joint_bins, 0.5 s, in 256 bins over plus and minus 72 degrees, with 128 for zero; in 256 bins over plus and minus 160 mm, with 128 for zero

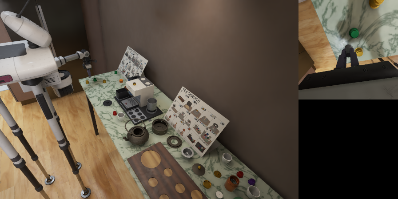R joints -103 91 90 88 89 90 15, 532 485 74, 0 0 -100, -1 -100 0, 12. Torso joints 669. Base. Camera 193 -1096 964, 45 64 -62, 84 -54 4

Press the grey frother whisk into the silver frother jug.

134 136 120 152 119 133 96 0 128 128 128 128
